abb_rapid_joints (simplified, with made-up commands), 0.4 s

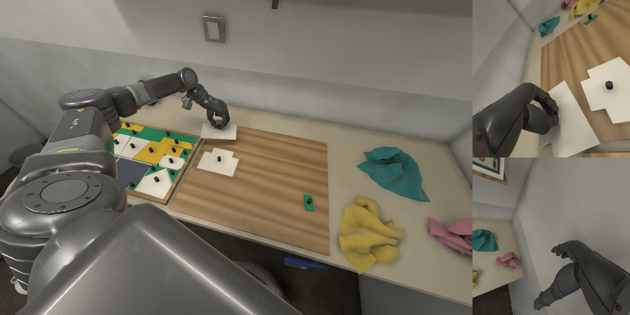R joints 159 58 -103 75 -95 115 -145, 351 -464 622, 0 0 -100, 87 -50 0, 96, tips 15 -12 123, 21 106 124, 4 106 125, -13 107 122, -28 104 102. L joints 63 63 -73 67 116 -60 -67, 502 420 69, 0 1 -100, -55 83 1, 5, tips 15 -36 124, 24 -54 125, 6 -58 125, -10 -41 58, -22 -41 53. Torso joints 366. Base. Head 33 52. Camera 57 41 601, 51 34 -79, 55 -84 0
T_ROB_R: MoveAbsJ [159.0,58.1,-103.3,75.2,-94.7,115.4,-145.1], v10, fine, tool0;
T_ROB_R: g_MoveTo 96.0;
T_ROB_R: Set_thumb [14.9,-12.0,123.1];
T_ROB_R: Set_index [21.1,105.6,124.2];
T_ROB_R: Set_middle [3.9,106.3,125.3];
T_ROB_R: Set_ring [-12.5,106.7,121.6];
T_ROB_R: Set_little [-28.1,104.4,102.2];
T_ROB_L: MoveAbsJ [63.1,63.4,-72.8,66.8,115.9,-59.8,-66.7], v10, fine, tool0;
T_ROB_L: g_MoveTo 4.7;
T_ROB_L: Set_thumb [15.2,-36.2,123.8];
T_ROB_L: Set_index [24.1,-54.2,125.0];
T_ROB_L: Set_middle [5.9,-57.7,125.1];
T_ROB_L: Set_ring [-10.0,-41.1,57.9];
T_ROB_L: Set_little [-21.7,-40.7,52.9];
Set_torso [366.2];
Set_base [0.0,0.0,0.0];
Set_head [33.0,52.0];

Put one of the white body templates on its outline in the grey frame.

T_ROB_L: MoveAbsJ [55.6,85.3,-76.2,91.4,103.8,-34.9,-28.9], v300, fine, tool0;
T_ROB_L: g_MoveTo 0.0;
T_ROB_L: Set_thumb [16.1,-47.5,120.2];
T_ROB_L: Set_index [22.3,-48.1,123.1];
T_ROB_L: Set_middle [5.9,-50.1,122.0];
T_ROB_L: Set_ring [-10.0,-42.0,56.3];
T_ROB_L: Set_little [-21.8,-42.2,51.0];
Set_base [-0.1,-0.2,0.0];
